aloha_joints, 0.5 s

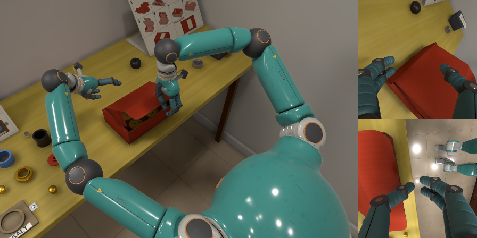R joints 144 48 -86 89 -58 93 70, 471 -18 165, -6 1 -100, -100 -2 6, 10, tips 0 -14 145, 12 13 147, -12 13 147. L joints 111 48 -48 49 -68 81 -94, 698 81 152, 12 -73 -68, -55 -61 56, 83, tips 0 51 146, 12 -49 147, -12 -50 147. Torso joints 365. Base. Camera 10 410 883, 43 -46 -78, -68 -73 5
[1.939, 0.831, -0.832, 0.853, -1.182, 1.420, -1.641, 0.66, 0.000, 0.051, 0.146, 0.012, -0.049, 0.147, -0.012, -0.050, 0.147, 2.515, 0.830, -1.508, 1.548, -1.010, 1.629, 1.227, 0.08, 0.000, -0.014, 0.145, 0.012, 0.013, 0.147, -0.012, 0.013, 0.147, 0.365, 0.000, 0.000, 0.000]

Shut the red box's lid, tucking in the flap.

[1.947, 0.669, -0.876, 0.840, -1.243, 1.284, -1.561, 0.66, 0.000, 0.052, 0.146, 0.012, -0.050, 0.147, -0.012, -0.050, 0.147, 2.513, 0.827, -1.509, 1.544, -1.010, 1.630, 1.225, 0.09, 0.000, -0.016, 0.146, 0.012, 0.013, 0.147, -0.012, 0.013, 0.146, 0.365, 0.000, 0.000, 0.000]
